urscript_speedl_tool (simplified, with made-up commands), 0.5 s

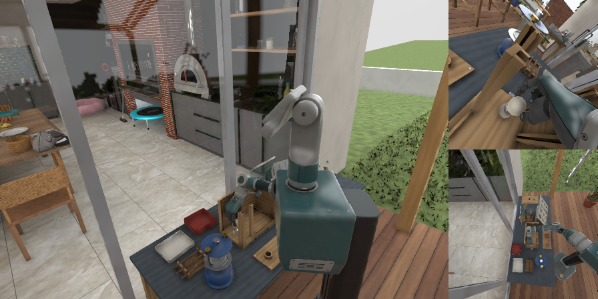R 12 942 1082, -3 100 -2, -66 -3 -75, 14, tips 0 26 125, 32 66 125, 6 45 70, -10 42 62, -21 40 56. Base. Camera 1803, -2 43 90, 100 5 0

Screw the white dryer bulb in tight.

speedl(in_tool([-0.001, 0.000, 0.001, 0.00, 0.00, 0.00]), a=5)
rq_move(236)
set_thumb([0.015, 0.000, -0.003])
set_index([-0.014, 0.005, 0.001])
set_middle([0.000, 0.000, 0.000])
set_ring([0.000, 0.000, 0.000])
set_little([0.000, 0.000, 0.000])
set_base([0.000, 0.000, 0.000])
